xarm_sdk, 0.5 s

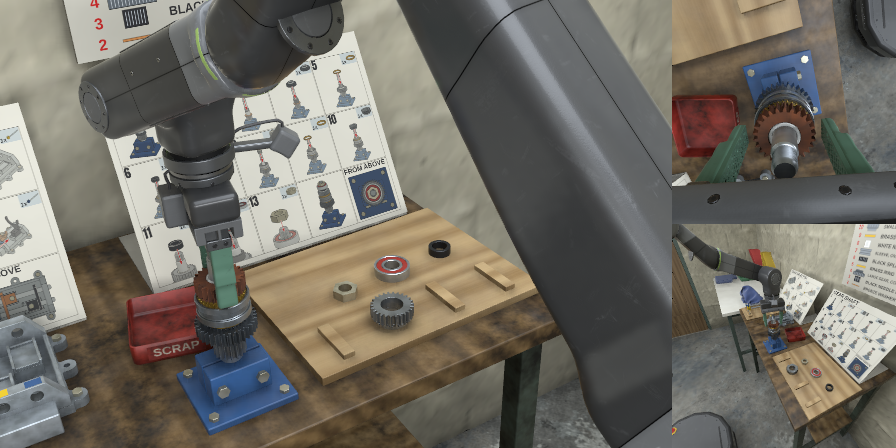R 678 86 159, 0 0 -100, -98 19 0, 68. Camera 4 316 614, 76 -42 -50, -52 -85 -6
arm.set_servo_cartesian([678.0, 86.1, 159.3, 179.8, 0.0, -101.2])
arm.set_gripper_position(522)

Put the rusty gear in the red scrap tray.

arm.set_servo_cartesian([677.6, 85.7, 159.9, 179.8, -0.1, -101.2])
arm.set_gripper_position(149)
